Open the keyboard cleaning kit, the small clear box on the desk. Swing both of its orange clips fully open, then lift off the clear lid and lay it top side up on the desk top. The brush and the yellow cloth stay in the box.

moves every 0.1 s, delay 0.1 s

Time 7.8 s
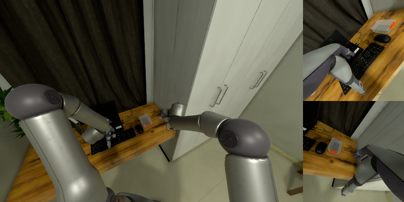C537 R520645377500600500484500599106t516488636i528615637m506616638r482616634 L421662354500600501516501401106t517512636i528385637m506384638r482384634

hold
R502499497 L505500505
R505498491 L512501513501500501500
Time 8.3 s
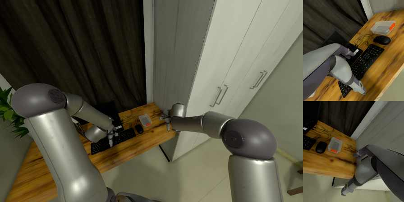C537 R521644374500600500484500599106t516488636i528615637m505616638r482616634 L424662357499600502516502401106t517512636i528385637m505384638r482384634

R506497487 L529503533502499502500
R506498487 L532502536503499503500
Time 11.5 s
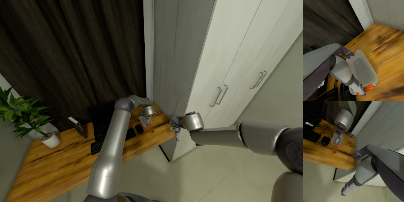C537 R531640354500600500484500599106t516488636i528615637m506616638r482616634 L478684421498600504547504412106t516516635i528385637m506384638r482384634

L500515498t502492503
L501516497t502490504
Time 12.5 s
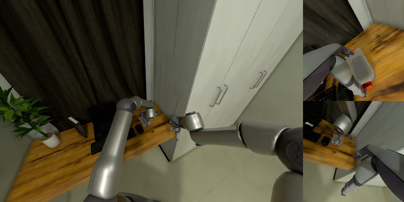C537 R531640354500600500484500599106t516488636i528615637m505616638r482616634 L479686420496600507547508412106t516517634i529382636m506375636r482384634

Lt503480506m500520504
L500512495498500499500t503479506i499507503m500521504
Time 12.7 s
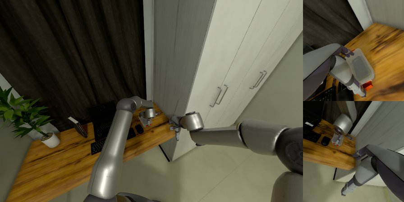C537 R531640354500600500484500599106t516488636i528615637m505616638r482616634 L480686420496600507547508412106t516517634i529384637m505377637r482384634

L501510493500500500500t503478506i499507502m500521503
L502508492501500501500t503478506m500521503
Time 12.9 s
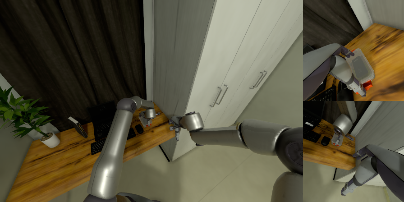C537 R531640354500600500484500599106t516488636i528615637m506616638r482616634 L480686419495599509547510412106t517514635i528387638m506381638r482384634

L502506493503500502500m500519502
L501502494i500501500
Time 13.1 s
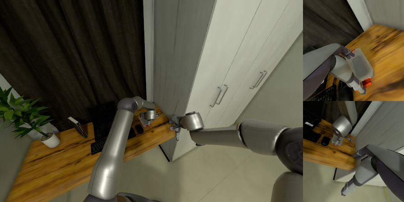C537 R531640354500600500484500599106t516488636i528615637m506616638r482616634 L480686418494599511547513413105t517509636i528389638m505387639r482384634

L502498495500500500500i500498499
L499495501497499498500t500492501i500496499m500506500
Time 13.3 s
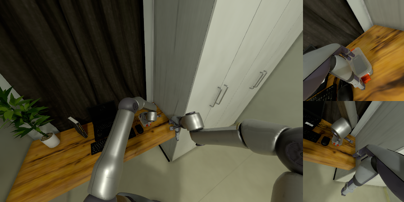C537 R531640354500600500484500599106t516488636i528615637m506616638r482616634 L480685417493599513547515413092t519501639i528390638m505395639r482384634

L496493507492499496500t499499500i500496499m500500499
L494493511492500496500t499505499m500491499
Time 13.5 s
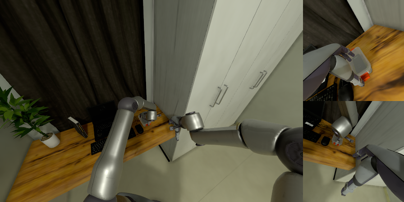C537 R531640354500600500484500599106t516488636i528615637m506616638r482616634 L480685417494599510548511413086t519495640i528387638m506399640r482384634

L496495509496501497500t498514497m500487499
L497498506t498514497i500499500m500488499
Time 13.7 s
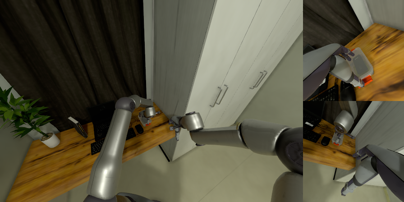C537 R531640354500600500484500599106t516488636i528615637m506616638r482616634 L479683419497600505547505412092t518499639i528386637m505394639r482384634

Lt499511497
hold
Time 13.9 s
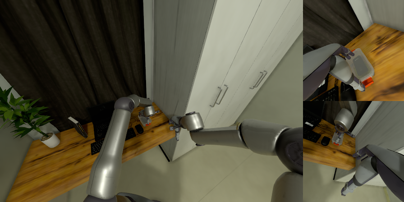C537 R531640354500600500484500599106t516488636i528615637m505616638r482616634 L479683420498600504547505412106t517508637i528385637m505386638r482384634

Lt500503499
hold
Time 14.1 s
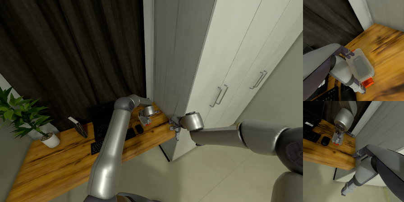C537 R531640354500600500484500599106t516488636i528615637m506616638r482616634 L479683420498600504547505412106t517512636i528385637m505385638r482384634

hold
L497500506500498501500
L495501511501497501500
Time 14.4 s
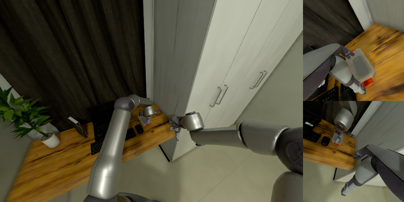C537 R531640354500600500484500599106t516488636i528615637m506616638r482616634 L479683420498600504547505412106t517512636i528385637m505385638r482384634

L496506507504498502500
L499509501506499503500
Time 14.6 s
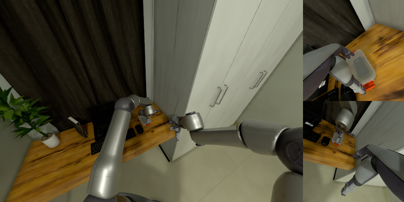C537 R531640354500600500484500599106t516488636i528615637m506616638r482616634 L477683422497600505549506413106t517512636i528385637m505385638r482384634

L502509497507500504500
L502508496507500504500
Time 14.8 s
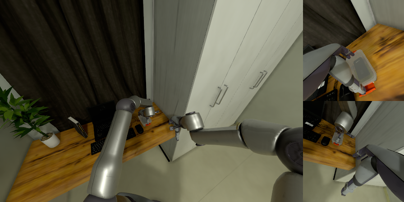C537 R531640354500600500484500599106t516488636i528615637m505616638r482616634 L477685423495599509550510414106t517513636i528385637m505385638r482384634

L503506496505500503500
L502505497504500502500
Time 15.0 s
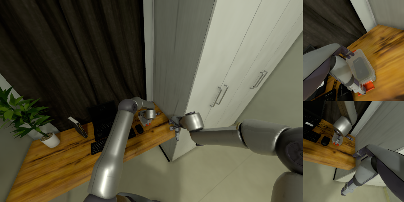C537 R531640354500600500484500599106t516488636i528615637m506616638r482616634 L477686422492599514549516414106t517512636i528385637m505385638r482384634

L501504498503500502500
L501505499
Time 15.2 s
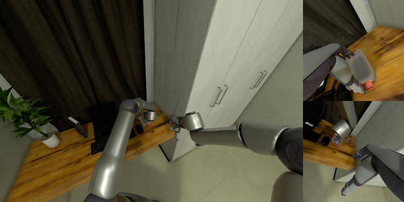C537 R531640354500600500484500599106t516488636i528615637m506616638r482616634 L478687422490598518549520415106t517512636i528385637m505384638r482384634

hold
hold
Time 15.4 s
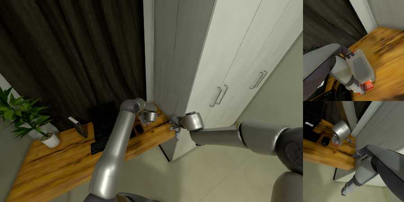C537 R531640354500600500484500599106t516488636i528615637m506616638r482616634 L478687422490598518549521415106t516512636i528385637m506384638r482384634

L500502499498500499500
L500497499496500498500
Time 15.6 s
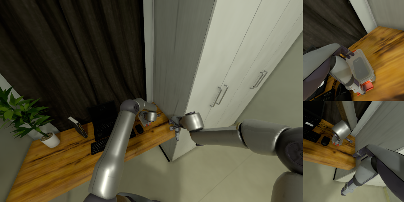C537 R531640354500600500484500599106t516488636i528615637m505616638r482616634 L478687422490598518549521415106t516512636i528385637m505384638r482384634

L499491501493500497500
L498486503491500495500
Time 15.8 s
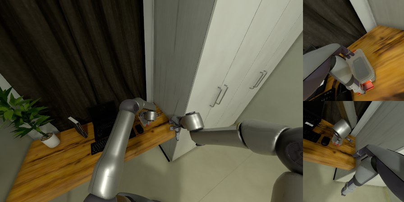C537 R531640354500600500484500599106t516488636i528615637m505616638r482616634 L478687422492599515549517415106t517512636i528385637m505384638r482384634

L494485511491500495500
L491487517493500495500
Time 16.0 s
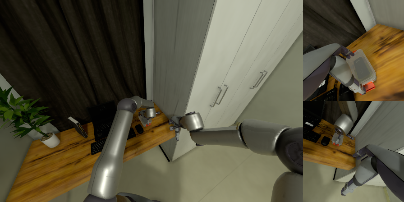C537 R531640354500600500484500599106t516488636i528615637m505616638r482616634 L478683422496600506550508414106t517512636i528385637m505384638r482384634

L490491518495500496500
L493494513497500498500
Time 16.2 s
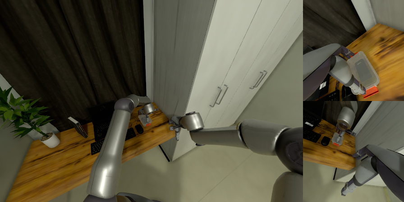C537 R531640354500600500484500599106t516488636i528615637m505616638r482616634 L476681425498600502550503413106t517512636i528385637m505384638r482384634

L496497508
L498499504
